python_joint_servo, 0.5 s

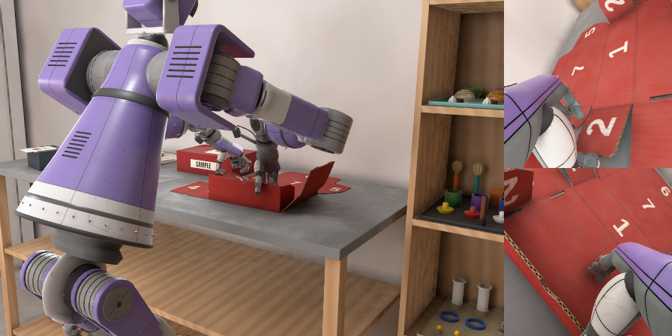R joints 90 28 -81 99 56 -81 50, 470 -32 37, -34 -14 -93, 87 32 -37, 96, tips 15 -11 123, 24 106 124, 6 103 125, -10 40 66. L joints 81 40 -62 69 80 -46 -39, 640 201 32, 18 6 -98, -60 80 -7, 30, tips 14 -15 107, 16 -77 108, 6 -43 74, -10 -40 66. Torso joints 439. Base. Camera -741 -844 433, 80 56 -21, 58 -82 1
right.servo_j([1.571, 0.487, -1.412, 1.727, 0.975, -1.410, 0.865])
right.gripper.move(0.096)
right.move_thumb(0.015, -0.011, 0.123)
right.move_index(0.024, 0.106, 0.124)
right.move_middle(0.006, 0.103, 0.125)
right.move_ring(-0.010, 0.040, 0.066)
left.servo_j([1.421, 0.693, -1.080, 1.198, 1.403, -0.804, -0.687])
left.gripper.move(0.030)
left.move_thumb(0.014, -0.015, 0.107)
left.move_index(0.016, -0.077, 0.108)
left.move_middle(0.006, -0.043, 0.074)
left.move_ring(-0.010, -0.040, 0.066)
torso.move(0.439)
base.move(0.000, 0.000, 0.000)

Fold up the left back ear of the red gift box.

right.servo_j([1.556, 0.470, -1.421, 1.667, 1.014, -1.400, 0.820])
right.move_thumb(0.014, -0.007, 0.124)
right.move_index(0.023, 0.106, 0.124)
right.move_middle(0.010, 0.130, 0.118)
right.move_ring(-0.010, 0.041, 0.066)
left.servo_j([1.510, 0.655, -1.151, 1.268, 1.214, -0.895, -0.479])
left.gripper.move(0.027)
left.move_thumb(0.019, -0.018, 0.106)
left.move_index(0.017, -0.077, 0.108)
left.move_middle(0.006, -0.044, 0.074)
torso.move(0.438)
